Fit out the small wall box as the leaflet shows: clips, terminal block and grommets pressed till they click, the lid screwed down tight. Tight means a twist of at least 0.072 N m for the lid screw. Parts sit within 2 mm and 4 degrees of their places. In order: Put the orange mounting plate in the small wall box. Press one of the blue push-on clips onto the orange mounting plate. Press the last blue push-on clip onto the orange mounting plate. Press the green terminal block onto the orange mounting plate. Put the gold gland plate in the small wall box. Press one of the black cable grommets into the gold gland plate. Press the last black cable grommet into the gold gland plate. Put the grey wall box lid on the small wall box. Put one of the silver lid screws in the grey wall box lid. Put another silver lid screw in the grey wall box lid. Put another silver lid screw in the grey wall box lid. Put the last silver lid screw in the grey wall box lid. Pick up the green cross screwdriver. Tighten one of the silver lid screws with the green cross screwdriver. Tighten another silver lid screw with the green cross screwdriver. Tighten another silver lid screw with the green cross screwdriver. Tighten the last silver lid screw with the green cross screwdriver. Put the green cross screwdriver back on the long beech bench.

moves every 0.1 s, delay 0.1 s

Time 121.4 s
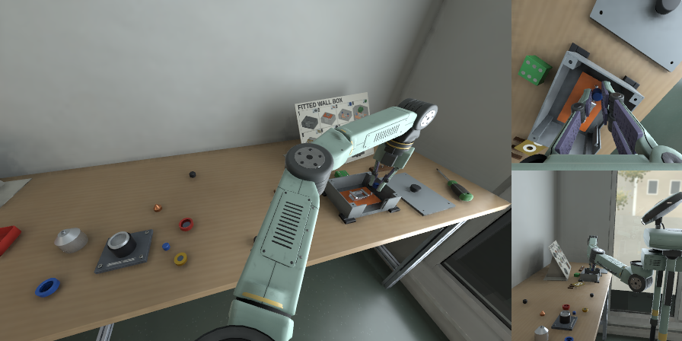C538 R610603367501600500571499430015e530556324 E484537

R500505500
R500502500
hold
hold
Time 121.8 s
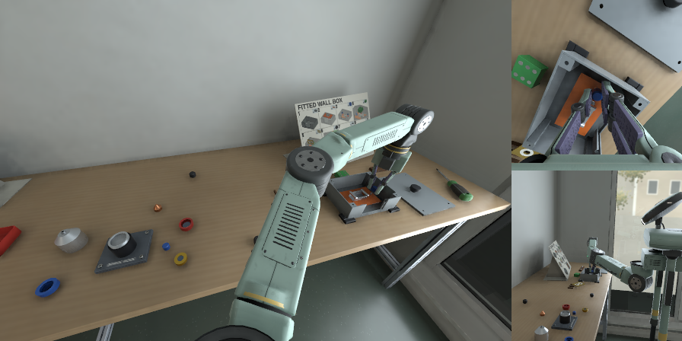C538 R610606367500600500571500429015e531558324 E484537

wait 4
R499506500500501500500
R498511500
R499513501
R499511501500500501500
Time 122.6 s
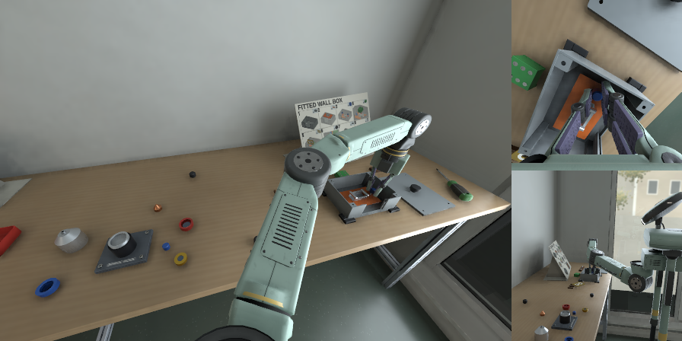C538 R609609367500600500570500429015e530560325 E484537

R500510500
R500509500
R500507500
hold
